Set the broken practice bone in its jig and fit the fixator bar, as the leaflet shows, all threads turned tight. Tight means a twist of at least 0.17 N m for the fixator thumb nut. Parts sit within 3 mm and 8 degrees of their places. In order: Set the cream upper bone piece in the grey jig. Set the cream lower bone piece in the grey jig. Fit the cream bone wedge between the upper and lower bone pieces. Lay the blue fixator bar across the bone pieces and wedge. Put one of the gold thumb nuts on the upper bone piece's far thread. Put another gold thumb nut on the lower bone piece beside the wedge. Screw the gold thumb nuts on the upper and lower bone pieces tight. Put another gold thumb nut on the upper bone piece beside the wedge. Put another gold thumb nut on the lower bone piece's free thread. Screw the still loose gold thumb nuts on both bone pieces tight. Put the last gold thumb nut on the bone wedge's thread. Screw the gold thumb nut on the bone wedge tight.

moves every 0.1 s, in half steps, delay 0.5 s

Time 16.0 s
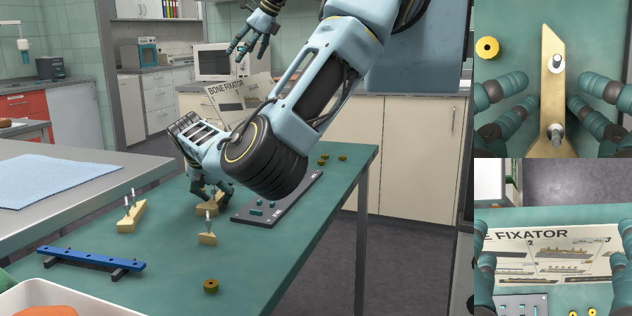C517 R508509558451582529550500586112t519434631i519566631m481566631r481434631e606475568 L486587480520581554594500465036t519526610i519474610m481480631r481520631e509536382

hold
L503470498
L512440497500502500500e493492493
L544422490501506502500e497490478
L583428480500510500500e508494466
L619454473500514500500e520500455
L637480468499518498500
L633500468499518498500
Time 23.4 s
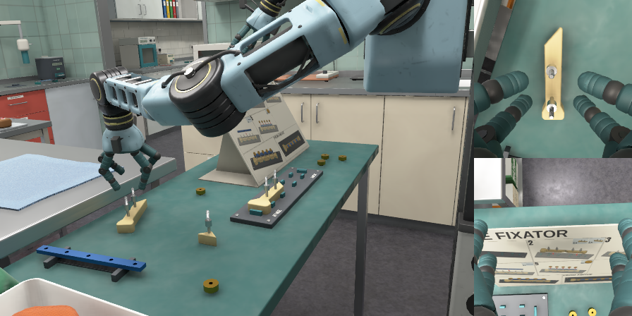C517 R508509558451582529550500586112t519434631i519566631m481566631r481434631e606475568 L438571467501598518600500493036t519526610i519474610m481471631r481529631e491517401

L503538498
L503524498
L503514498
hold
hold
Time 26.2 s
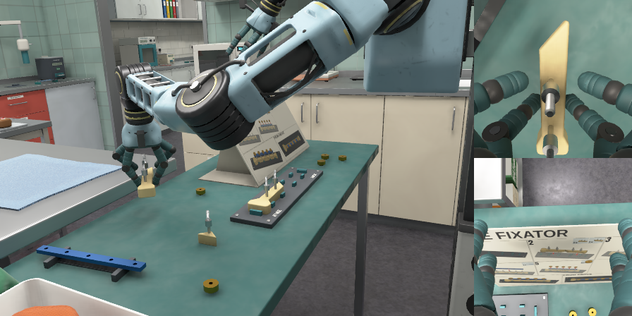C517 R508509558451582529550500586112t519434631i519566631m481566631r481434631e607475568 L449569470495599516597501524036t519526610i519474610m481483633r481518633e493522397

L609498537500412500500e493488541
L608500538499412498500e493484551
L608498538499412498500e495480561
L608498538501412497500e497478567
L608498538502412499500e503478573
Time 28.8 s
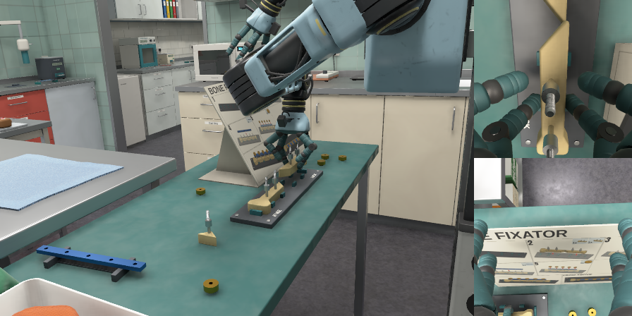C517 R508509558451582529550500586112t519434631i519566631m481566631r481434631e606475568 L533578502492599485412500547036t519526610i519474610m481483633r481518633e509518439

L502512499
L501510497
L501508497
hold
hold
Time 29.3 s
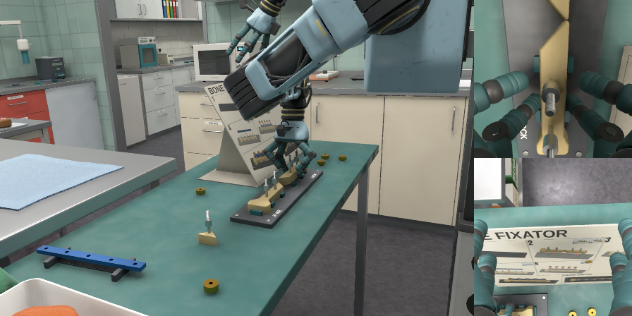C517 R508509558451582529550500586112t519434631i519566631m481566631r481434631e606475568 L533583501494599486412501547036t519526610i519474610m481483633r481518633e509520438

L501500497
hold
hold
Lm500487500r500513500
Lm500488500r500512500
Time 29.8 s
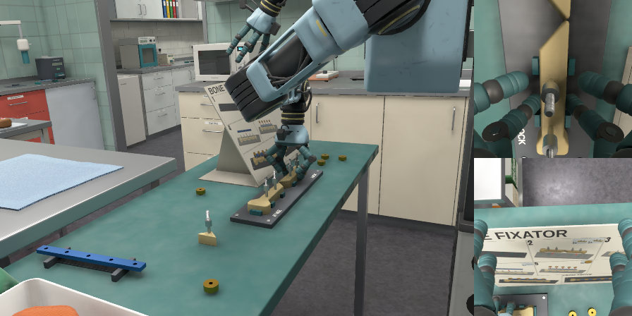C517 R508509558451582529550500586112t519434631i519566631m481566631r481434631e606475568 L533585502494599486412501547036t519526610i519474610m481483633r481518633e510521438

Lm500488500r500512500
Lm500492499r500508499
Lm500498498r500502498
Lm500501498r500499498
hold
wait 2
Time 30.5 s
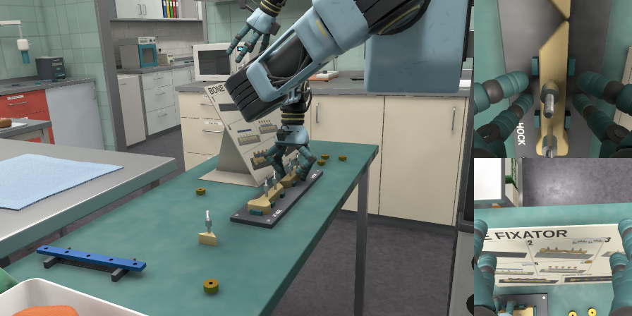C517 R508509558451582529550500586112t519434631i519566631m481566631r481434631e606475568 L533585502494599486412501547036t519526610i519474610m481471633r481529633e510521438

L501462497
L499424496501502502500
L489384491501510502500
L475370481498524501500e446420498
L440390461495552503500e427406477
L408424439492580506500e418410449
L382462421491602508500
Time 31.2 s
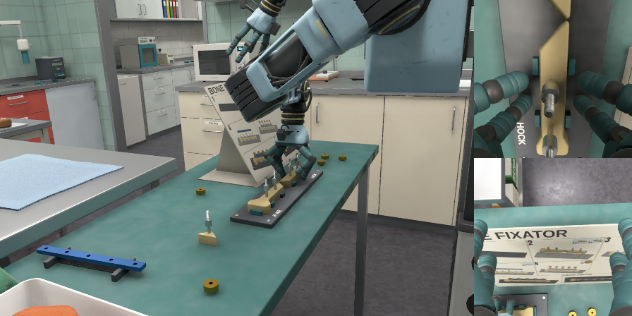C517 R508509558451582529550500586112t519434631i519566631m481566631r481434631e606475568 L533585502494599486412501547036t519526610i519474610m481472631r481529631e510521438

L370484414492614510500
L367496409493618512500
L370500404495618513500
L386506391497620514500e458468333
L403512377499622513500
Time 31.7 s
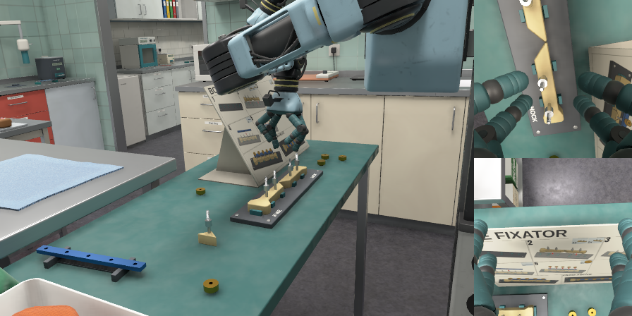C517 R508509558451582529550500586112t519434631i519566631m481566631r481434631e606475568 L525563497488599488426499567036t519526610i519474610m481472631r481529631e498507434

L425522360502622513500
L445526349503618512500
L458530345507616510500
L465528348508610509500
L468526363507600507500
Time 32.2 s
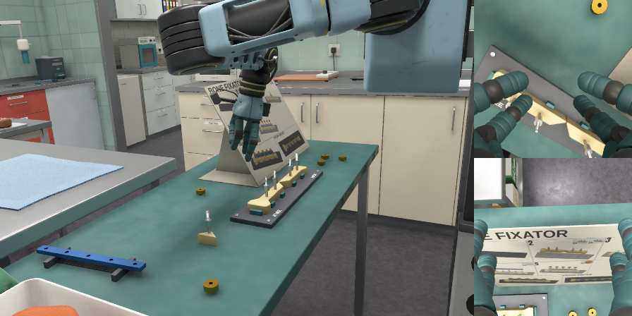C517 R508509558451582529550500586112t519434631i519566631m481566631r481434631e606475568 L498561479475597501499499600036t519526610i519474610m481472631r481529631e484497408

L472522384507586507500
L480514424505556504500
L489508462502530503500
L497502488
hold
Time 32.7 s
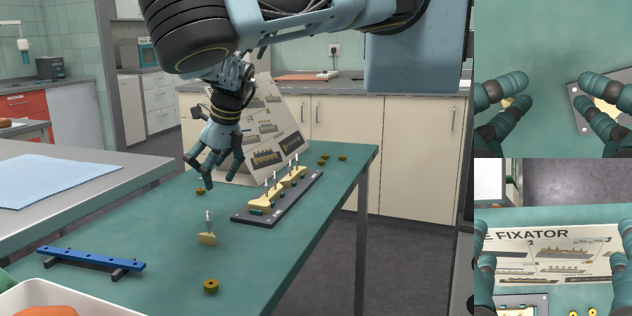C517 R508509558451582529550500586112t519434631i519566631m481566631r481434631e606475568 L485567449478594526575499566036t519526610i519474610m481472631r481529631e491492363

hold
hold
hold
L503518498
L503538501
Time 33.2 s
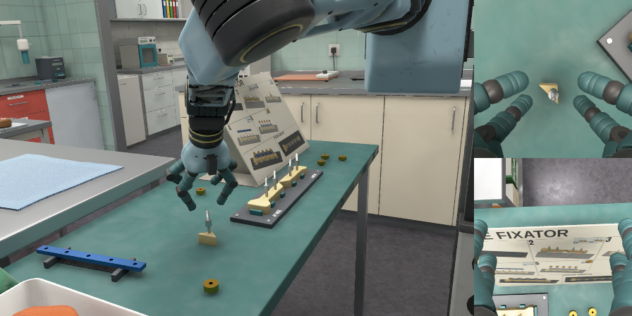C517 R508509558451582529550500586112t519434631i519566631m481566631r481434631e606475568 L482570434488592536595500532036t519526610i519474610m481472631r481529631e505489346

L504550499
L504548502
L504536499
L504524499500500500500
L503514498
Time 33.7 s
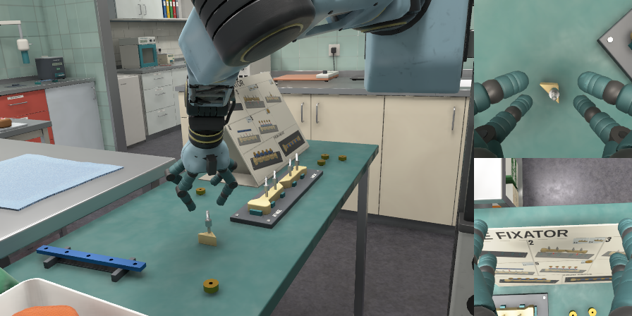C517 R508509558451582529550500586112t519434631i519566631m481566631r481434631e606475568 L482570434488593536595500532036t519526610i519474610m481472631r481529631e504489346

hold
hold
hold
hold
hold
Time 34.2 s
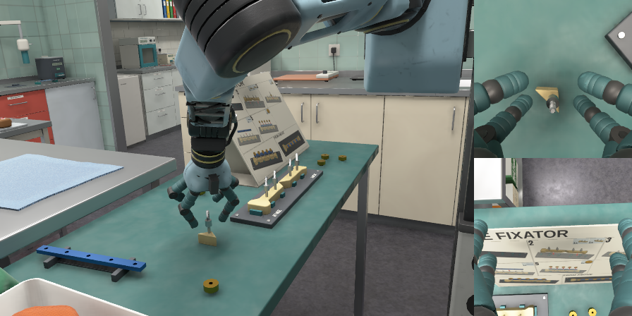C517 R508509558451582529550500586112t519434631i519566631m481566631r481434631e606475568 L482579434488593536595500532036t519526610i519474610m481472631r481529631e502491349

Lm500507500r500493500
Lm500513499r500487499
Lm500516497r500484497
Lm500516497r500485497
Lm500515496r500485496
Lm500514496r500487496
Lm500515494r500486495
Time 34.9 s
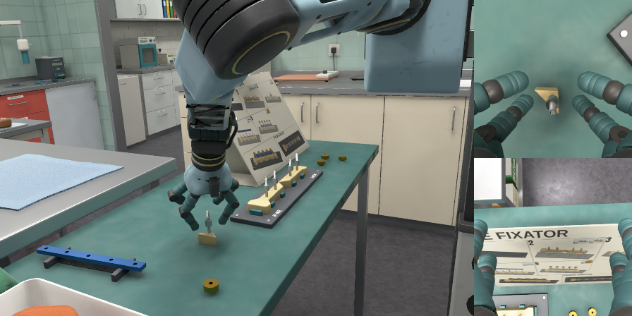C517 R508509558451582529550500586112t519434631i519566631m481566631r481434631e606475568 L482580434488593536595500532036t519526610i519474610m481474631r481526631e502492349

Lm500515494r500486495
hold
hold
L502470499
L502438499
L500398500
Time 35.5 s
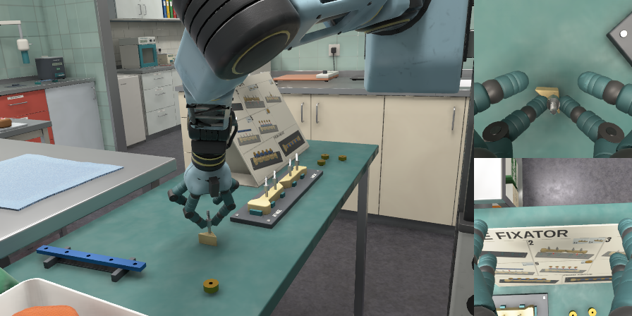C517 R508509558451582529550500586112t519434631i519566631m481566631r481434631e606475568 L482580434488593536595500532036t519526610i519474610m481489630r481512630e502492349

L501374502
L503360508500496500500
L506360523500486500500
Re497500499 L512384557499466498500e460476537
L516416593499446498500e417474585
L520452624499428498500
L525478637500418500500
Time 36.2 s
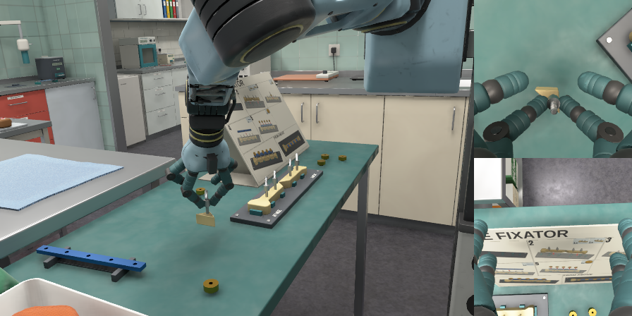C517 R508509558451582529550500586112t519434631i519566631m481566631r481434631e606475568 L482567434488593536595500532036t519526610i519474610m481489630r481513630e505489345

L539490637501414502500
L557496628501414502500
L582496611501414502500e459500711
L604496594501412502500
L621498580501412502500
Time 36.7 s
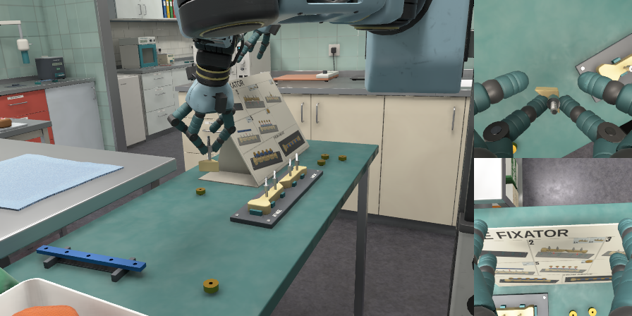C517 R508509557451582529551500586112t519434631i519566631m481566631r481434631e606475568 L484545447480593531583500555036t519526610i519474610m481489630r481513630e496484354

L630502572503414501500
L628516566503418501500e553508679
L621536558503424501500e565500658
L591572542501442502500e560502618
L560602525503462501500e547526577
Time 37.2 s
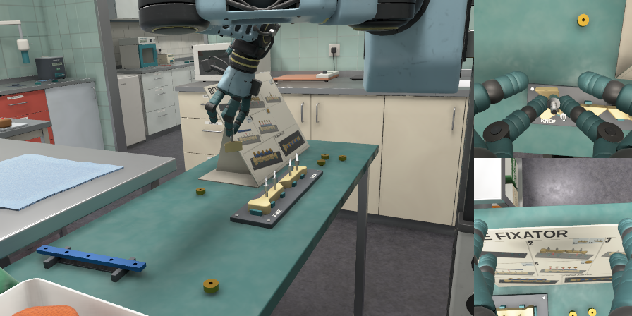C517 R508509558451582529551500586112t519434631i519566631m481566631r481434631e606475568 L495544472466593512536501593036t519526610i519474610m481489630r481513630e482483396

L528614510e530546540
L512606499503492498500
L502572496502498499500
hold
L502510499
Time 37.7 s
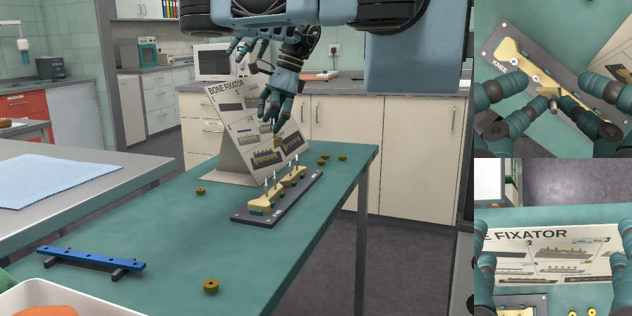C517 R508509558451582529551500586112t519434631i519566631m481566631r481434631e606475568 L520549486463593492480501598036t519526610i519474610m481489630r481513630e492484432

hold
hold
hold
hold
hold
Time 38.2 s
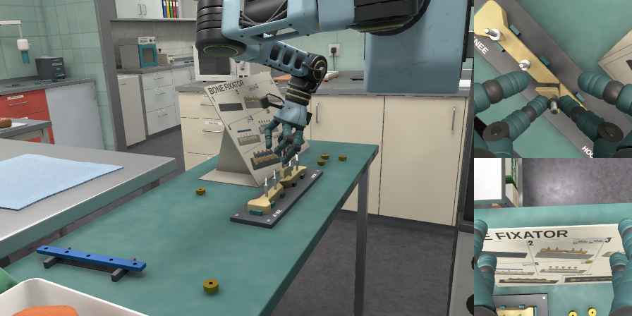C517 R508509558451582529550500586112t519434631i519566631m481566631r481434631e606475568 L523568487464593489471500596036t519526610i519474610m481489630r481513630e496492438

L499498496
hold
hold
hold
L501512497
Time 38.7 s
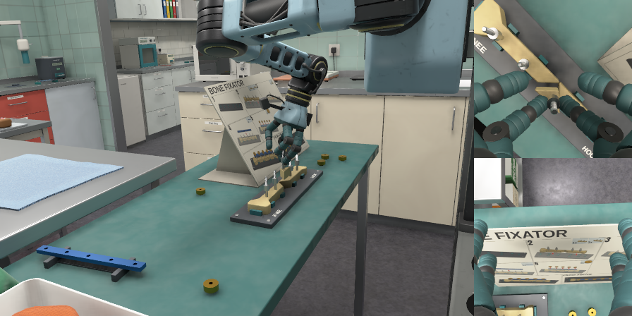C517 R508509558451582529550500586112t519434631i519566631m481566631r481434631e606475568 L523568487464593489472500596036t519526610i519474610m481489630r481513630e496492438

L502524496502500499500
L502534496
L502536496503502498500
L501532497
L498528497
L498520497
L499514498
